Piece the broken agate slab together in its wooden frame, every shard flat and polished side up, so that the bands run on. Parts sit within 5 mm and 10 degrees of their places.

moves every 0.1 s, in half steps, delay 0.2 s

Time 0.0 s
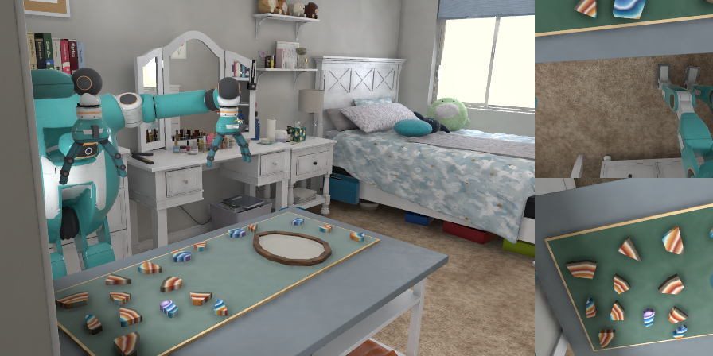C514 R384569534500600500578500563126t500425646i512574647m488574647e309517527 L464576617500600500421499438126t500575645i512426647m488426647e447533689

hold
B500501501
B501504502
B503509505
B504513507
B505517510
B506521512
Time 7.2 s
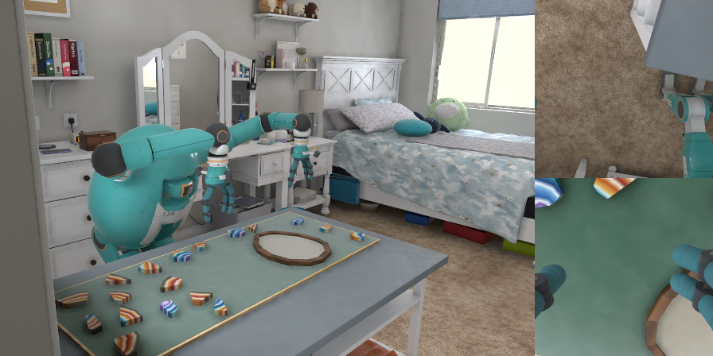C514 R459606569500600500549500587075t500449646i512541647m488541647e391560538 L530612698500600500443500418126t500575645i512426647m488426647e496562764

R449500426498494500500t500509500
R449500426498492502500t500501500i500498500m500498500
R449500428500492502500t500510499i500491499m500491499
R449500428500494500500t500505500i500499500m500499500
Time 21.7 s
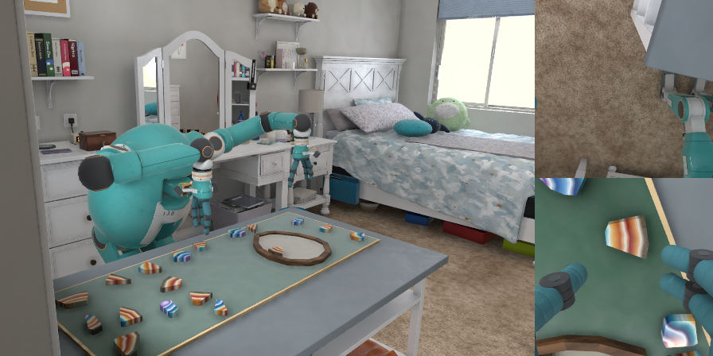C514 R448618576501600500458500591054t500464646i512535647m488535647e385568535 L530613698500600500443500418126t500575645i512426647m488426647e496562764

R496534500
R494552502500498500500
R494560502498496500500
R496552502
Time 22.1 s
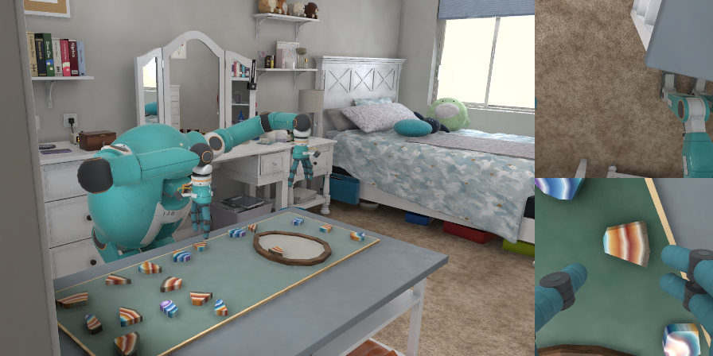C514 R447623576500600500458500591054t500464646i512535647m488535647e385570535 L530613698500600500443500418126t500575645i512426647m488426647e496562764

R498536500500500500500
R500518500
hold
R500500500
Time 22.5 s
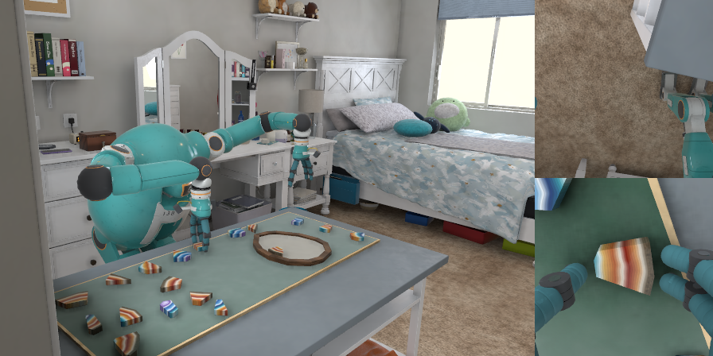C514 R446633577500600499457501590054t500464646i512535647m488535647e384575535 L530613698500600500443500418126t500575645i512426647m488426647e496562764

hold
Rt500505500i500496500m500496500
Ri500495500m500495500
Rt500506500i500495500m500495500
Rt500506500i500494500m500495500
Rt500506500i500494500m500495500
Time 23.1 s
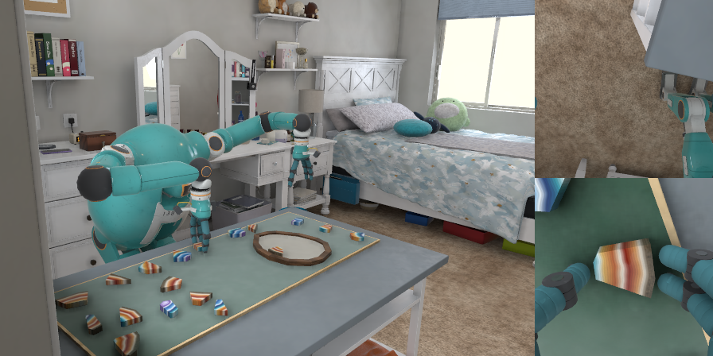C514 R446633577500600499457501590048t500467646i512532647m488532647e384575534 L530613698500600500443500418126t500575645i512426647m488426647e496562764

Rt500506500i500494500m500495500
Rt500502500i500499500m500499500
Rt500506498i500497499m500496499
Rt500510497i500493498m500493498
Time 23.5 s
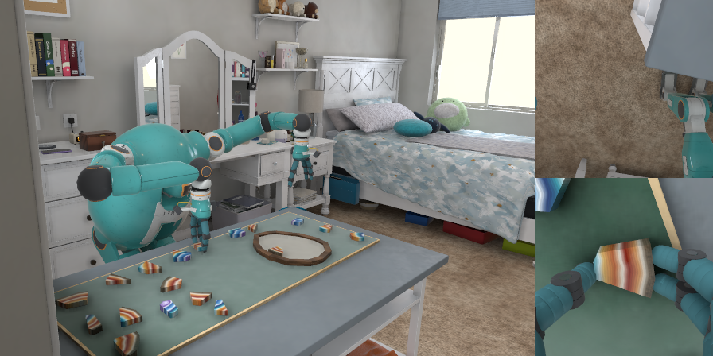C514 R446633577500600499457501590039t500472646i512527647m488528647e384575534 L530613698500600500443500418126t500575645i512426647m488426647e496562764

Rt500513496i500491498m500491498
Ri500491497
Ri500490497m500490497
hold
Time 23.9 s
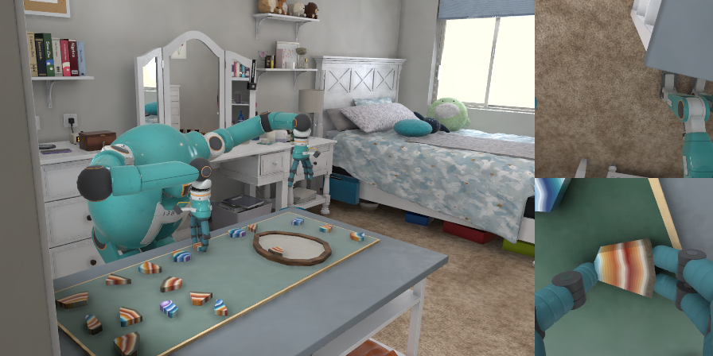C514 R446633577500600499457501590037t500473646i512527647m488528647e384575534 L530613698500600500443500418126t500575645i512426647m488426647e496562764

Rm500490498
hold
R500496500
R502474500500498500500
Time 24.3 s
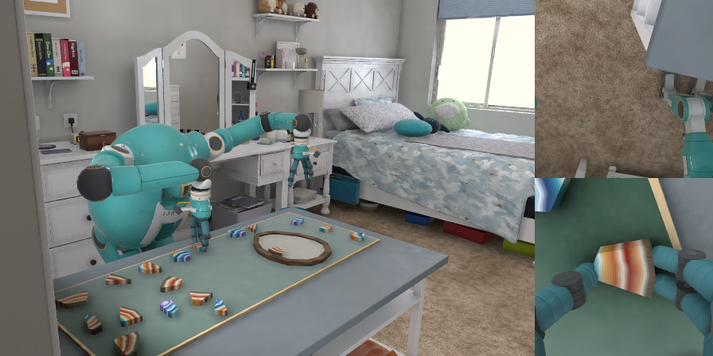C514 R446633577500600499457501590037t500473646i512527646m488528647e384575534 L530613698500600500443500418126t500575645i512426647m488426647e496562764

R512452500500492500500
R548454498498460502500
R588470497498426506500e586494523
R612488497498406508500
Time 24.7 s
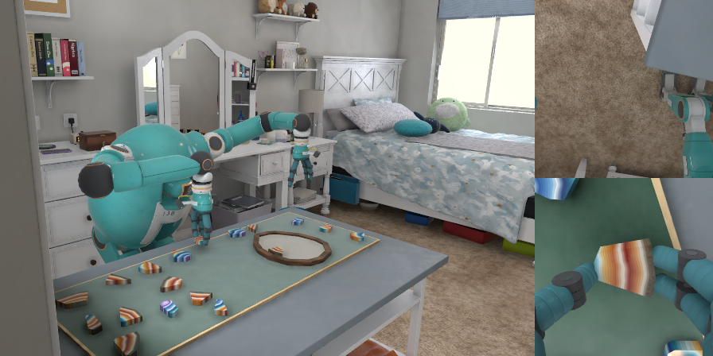C514 R448627577500600499452501588037t500473646i512527646m488528647e385573535 L530612698500600500443500418126t500575645i512426647m488426647e496562764

R618496497500400506500
R616500497500400506500
R614500495500400506500
R614500497500400508500
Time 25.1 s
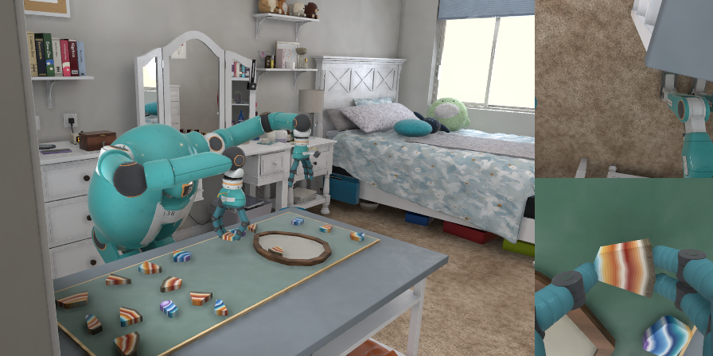C514 R472624576496600498407497538037t500473646i512527646m488528647e405574541 L530613698500600500443500418126t500575645i512426647m488426647e496562764

R608502497502406508500
R586504497502426506500
R558504496500450502500
R528502498500474500500
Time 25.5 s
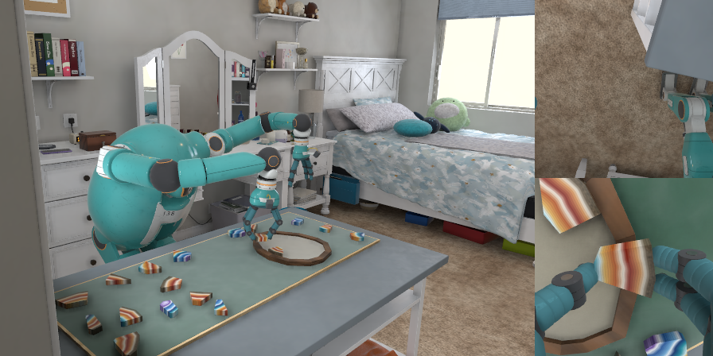C514 R495624575492600496405491470037t500473646i512527646m488528647e426574555 L530613698500600500443500418126t500575645i512426647m488426647e496562764

R510502498
hold
hold
R498508498502500492500
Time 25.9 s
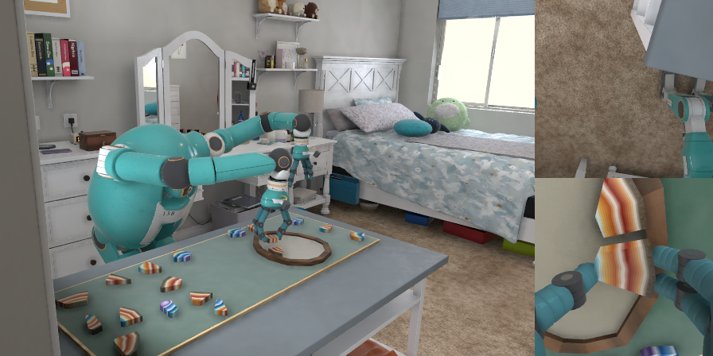C514 R500625575492599494412490454037t500473646i512527646m488528647e432574562 L530613698500600500443500418126t500575645i512426647m488426647e496562764

R498514498506500488500
R496518498506502490500
R500516500
R500516500500500500500
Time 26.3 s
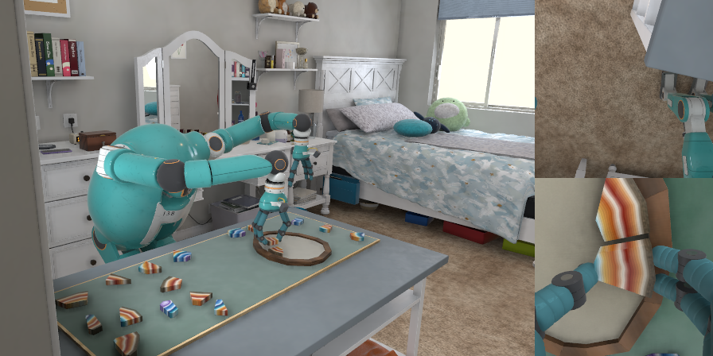C514 R500627574497600497411496454037t500473646i512527646m488528647e430575559 L530613698500600500443500418126t500575645i512426647m488426647e496562764

R500514500
R500510498
R500504496
hold
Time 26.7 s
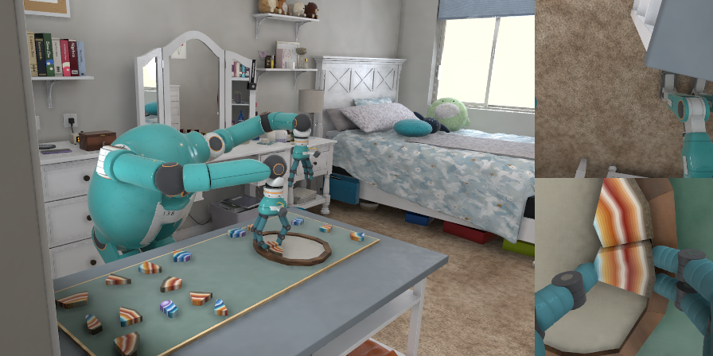C514 R500630574498600497411497454037t500473646i512527646m488528647e429577558 L530613698500600500443500418126t500575645i512426647m488426647e496562764

R500500496
hold
hold
hold
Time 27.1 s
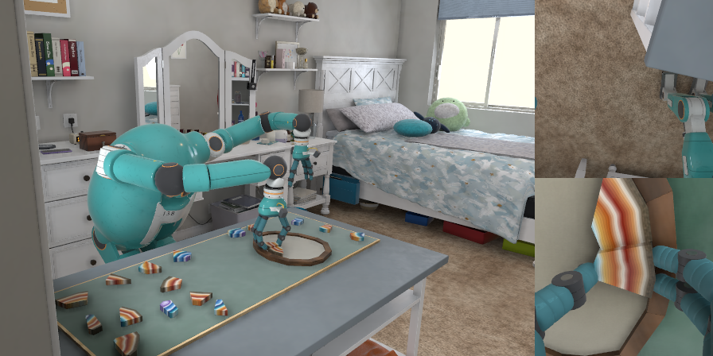C514 R500630574498600497411497454037t500473646i512527646m488528647e429578558 L530613698500600500443500418126t500575645i512426647m488426647e496562764

Rt500506498i500495499m500495499
Rt500499500i500499500m500499500
R500498500t500499500i500502500m500502500
R500496500t500498500i500503500m500503500
R500492500t500498500i500504500m500504500
R500484500
R500474500t500498500i500501500m500500499
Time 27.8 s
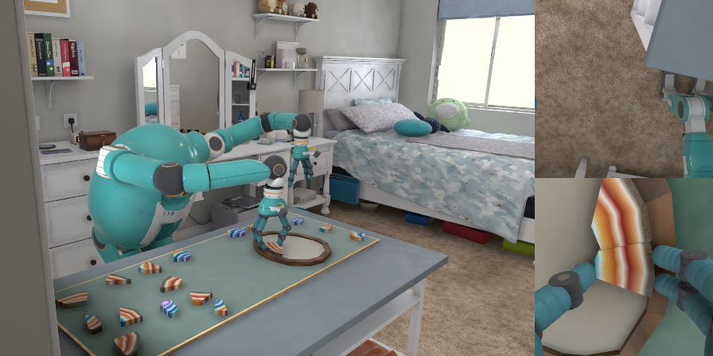C514 R500630573498600497411497454042t500471646i512529647m488530647e429577558 L530613698500600500443500418126t500575645i512426647m488426647e496562764

R500470500m500499500
R500480500
hold
hold
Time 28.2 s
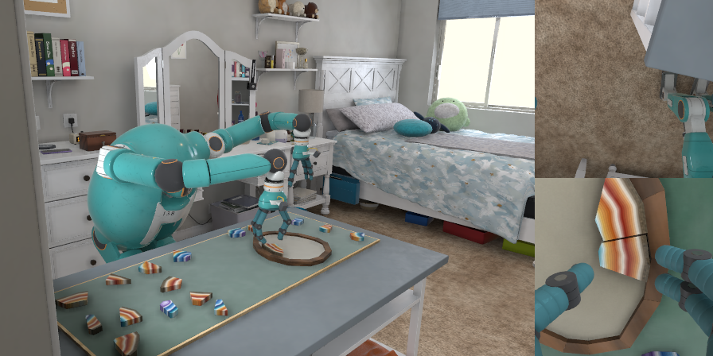C514 R500624574498600497411497454045t500469646i512531647m488531646e429575558 L530613698500600500443500418126t500575645i512426647m488426647e496562764

hold
B503502504
B510509514
B520518528
B528525539
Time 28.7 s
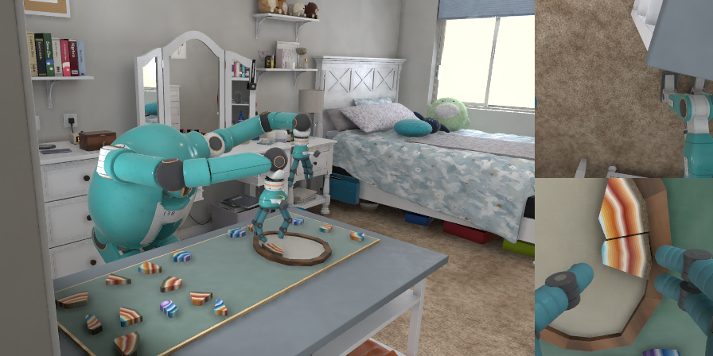C514 R501624574498600497411497454045t500469646i512531647m488531647e430575558 L530612699500600500443500418126t500575645i512426647m488426647e496562764

B532528544
B530527541
B523521532
B513511519
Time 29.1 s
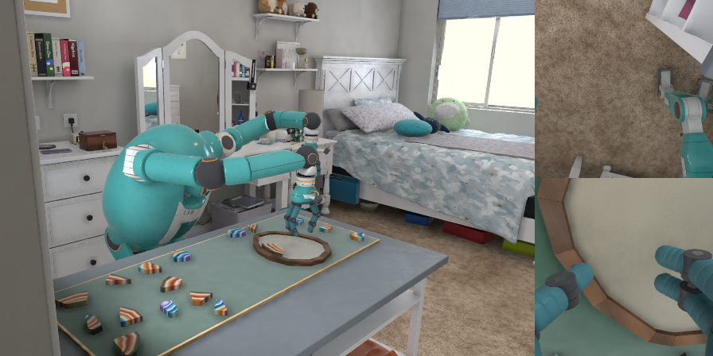C514 R529624591498600497417497444045t500469646i512531647m488531647e455575565 L543613718500600500453500412126t500575645i512426647m488426647e500562777

hold
hold
hold
hold
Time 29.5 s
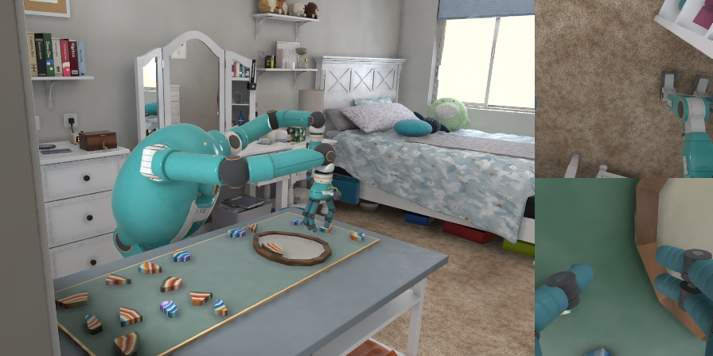C514 R539624599498600497420496440045t500468646i512531647m488531647e472575572 L547613726499600500458499409126t500575645i512426647m488426647e502562786

hold
hold
hold
R490480490t500503500i500496500m500496500
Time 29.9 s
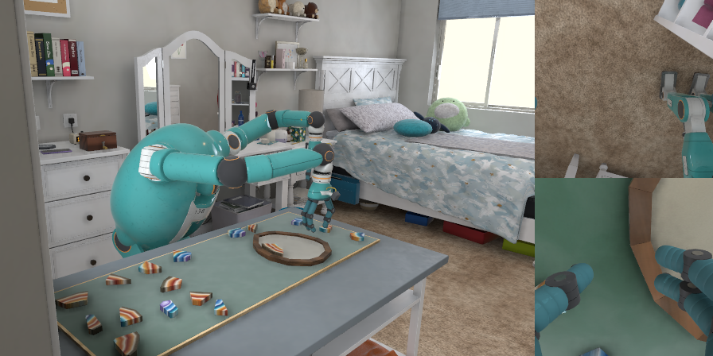C514 R538624598498600497420497440045t500468646i512531647m488531647e471575571 L547613726500600500457500410126t500575645i512426647m488426647e502562785

R478462474t500504499i500497499m500497499
R454466444t500503500i500497500m500497500
R431484417t500504499i500497499m500497499
R417496401502498500500t500501500i500501500m500501500
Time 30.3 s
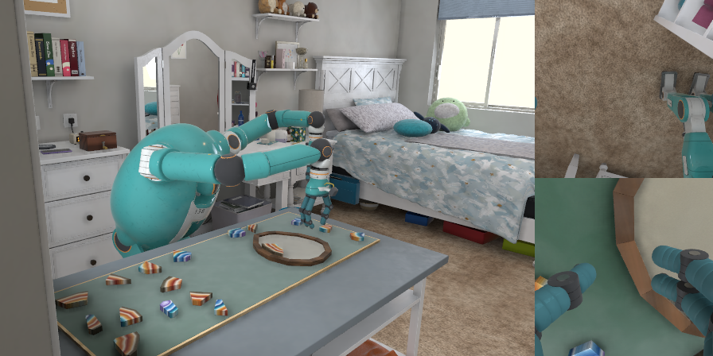C514 R535619595499600497420497440039t500471645i512528646m488528646e469573569 L547613726500600500457500410126t500575645i512426647m488426647e502562785

R415500399i500500501m500500501
R415500401i500500501m500500501
R415500401t500499500
R417498399
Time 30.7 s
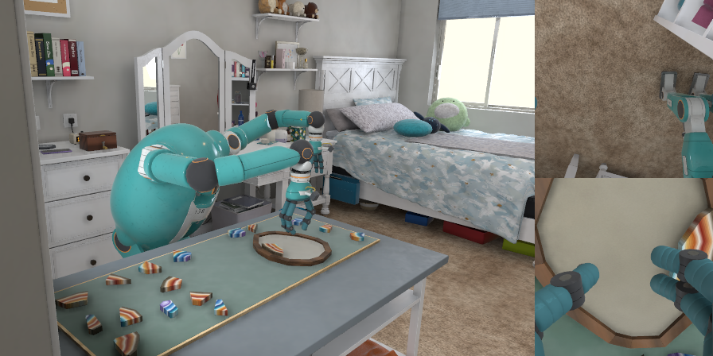C514 R518618574499600497421498439038t500473645i512528647m488528647e452572551 L547613726500600500457499410126t500575645i512426647m488426647e502562785

R417500399502500500500
R417500399502498500500
R415500401
R417498401
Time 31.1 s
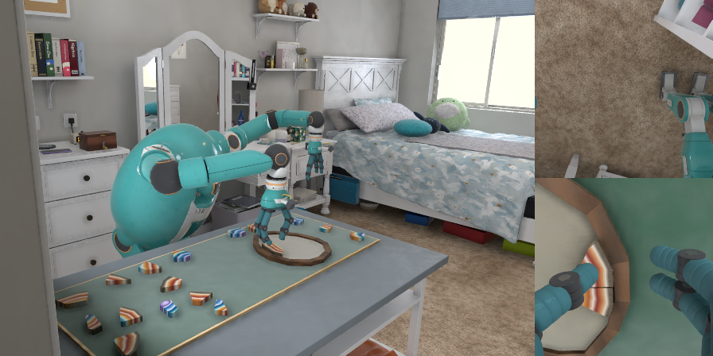C514 R500618552500600498421499439038t500472645i512527647m488527647e430571540 L547613726500600500457499410126t500575645i512426647m488426647e502562785

R417500399500500500500
R415500399
R415500399
R417500399500498500500
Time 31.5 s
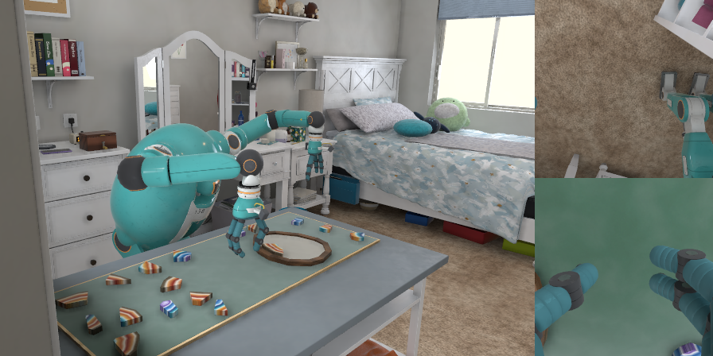C514 R482618531499600499421499438038t500472645i512527647m488527647e410568537 L547613726500600500457499410126t500575645i512426647m488426647e502562785

R417500399
R415500399
R415500401500500500500
R419500403
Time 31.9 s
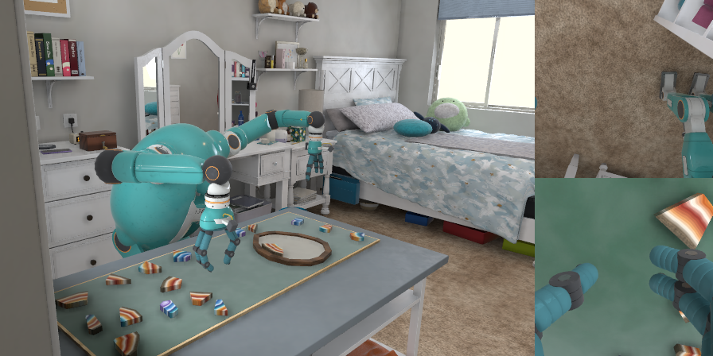C514 R464618509500600499422499438038t500472645i512527647m488527647e395564537 L547613726500600500457500410126t500575645i512426647m488426647e502562785

R423498407500498500500
R439500428500498500500
R458500452
R480500476
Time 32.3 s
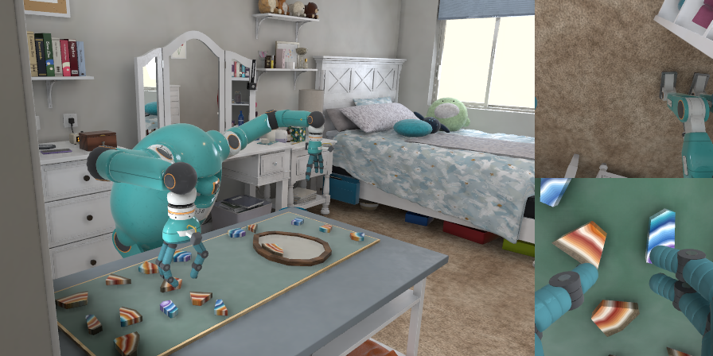C514 R446618489500600500422500437038t500472645i512527647m488527647e390563539 L547613726500600500457500410126t500575645i512426647m488426647e502562785

R494500492
hold
hold
R498516500
R496536500
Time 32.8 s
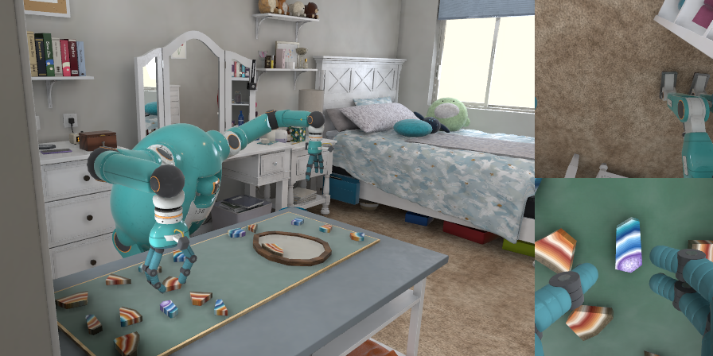C514 R442618485500600500422500437038t500472645i512527647m488527647e390563538 L547613726500600500457500410126t500575645i512426647m488426647e502562785

R494554502
R492562502
R494554500
R498538500
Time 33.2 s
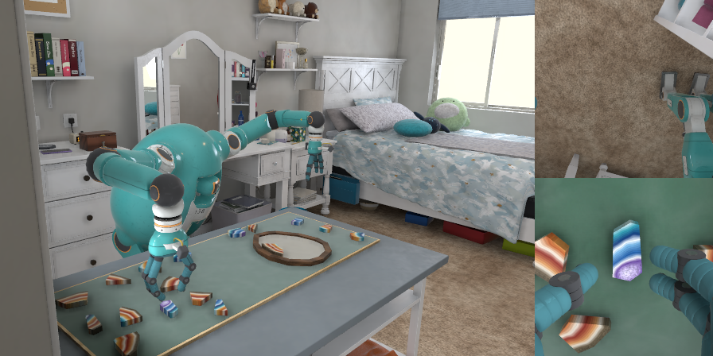C514 R442625485500600500422500437038t500472645i512527647m488527647e389564538 L547613726500600500457500410126t500575645i512426647m488426647e502562785

R502518500
hold
R500500500
hold
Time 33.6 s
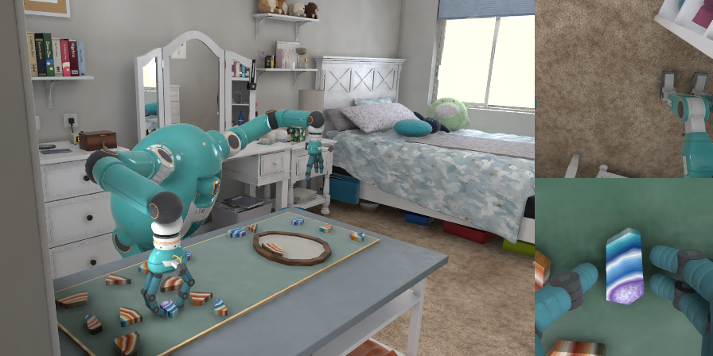C514 R441633485500600500422500437038t500472645i512527647m488527647e389565538 L547613726500600500457500410126t500575645i512426647m488426647e502562785

Rt500504501i500495500m500495500
Rt500504501i500494500m500494500
Rt500505500i500494500m500494500
Rt500506500i500494500m500494500
Rt500506500i500494500m500494500
Rt500506500i500494500m500494500
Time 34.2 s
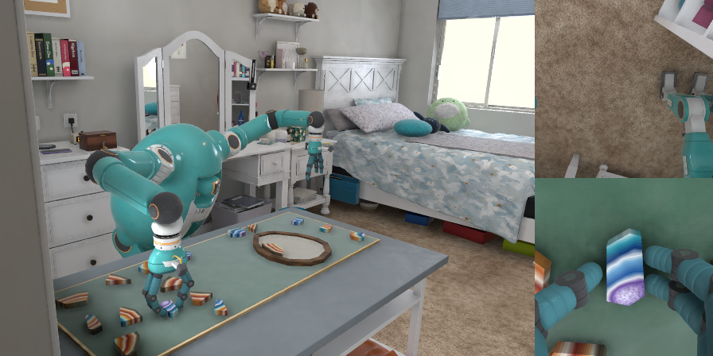C514 R441633485500600500422500437029t500476646i512522647m488522647e389565538 L547613726500600500457500410126t500575645i512426647m488426647e502562785

Rt500503499i500498499m500497499
Rt500507497i500495498m500494498
Rt500512495i500492496m500491496
Ri500491497
Rt500513496i500491497m500490497
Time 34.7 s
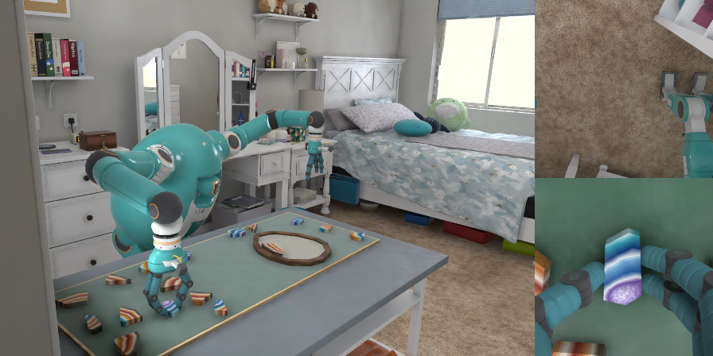C514 R441633485500600500422500437023t500479646i512519647m488519647e389565538 L547613726500600500457500410126t500575645i512426647m488426647e502562785

Rm500490497
hold
hold
R500474500
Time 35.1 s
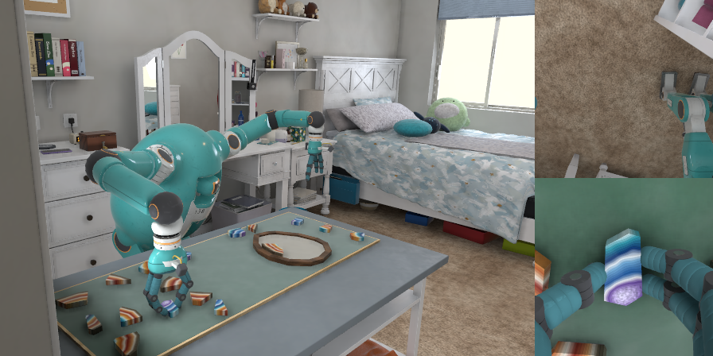C514 R441634485500600500422500437022t500480646i512518647m488519647e389565538 L547613726500600500457500410126t500575645i512426647m488426647e502562785

R506452508500504500500
R532452538500524500500
R559470572500546500500
R577484591500558500500
